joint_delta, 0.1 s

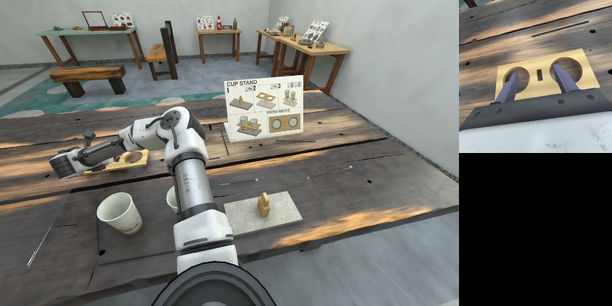R joints 1 105 -111 91 48 -72 -77, 844 364 84, 82 2 -58, 3 -100 0, 70. Torso joints 546. Base. Camera 251 -18 563, 71 -15 -68, -21 -98 0

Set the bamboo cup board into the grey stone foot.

R498489494484492511497500 B500500500
